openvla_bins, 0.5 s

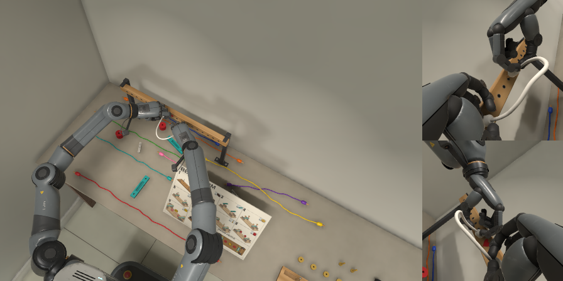R -138 -43 1341, -12 -20 97, -42 -88 -23, 0, tips 17 35 108, 24 51 110, 6 44 70, -13 41 62. L -208 -102 1380, 38 16 91, -89 31 32, 7, tips 17 -29 108, 25 -63 109, 6 -44 75, -13 -40 67. Base. Camera 1465, 7 -45 -89

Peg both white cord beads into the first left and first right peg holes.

129 128 127 128 128 130 0 128 128 128 128 128 128 128 128 128 128 128 128 123 125 121 128 128 128 16 128 127 128 128 129 128 128 128 128 128 128 128 128 128 128
